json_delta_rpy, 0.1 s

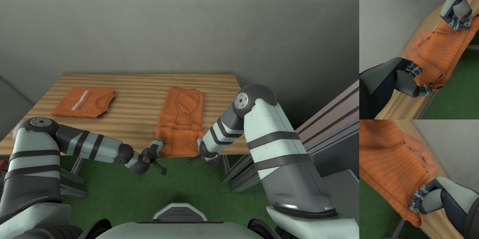R 452 -107 16, 13 0 -99, 99 3 13, 9, tips 12 18 105, 18 39 104, 3 40 105, -11 43 102. L 418 93 58, 19 -7 -98, -94 27 -21, 44, tips 13 -11 104, 18 -68 105, 4 -68 105, -11 -68 102. Base. Head 0 52. Camera 127 1 689, 62 0 -79, 0 -100 0

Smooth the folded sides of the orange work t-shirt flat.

{"right": {"grip": 0.00, "thumb": {"thumb_x": 1.9, "thumb_y": 15.0, "thumb_z": -8.0}, "index": {"index_x": -1.0, "index_y": -7.8, "index_z": -4.6}, "middle": {"middle_x": 1.0, "middle_y": -4.5, "middle_z": -2.0}}}
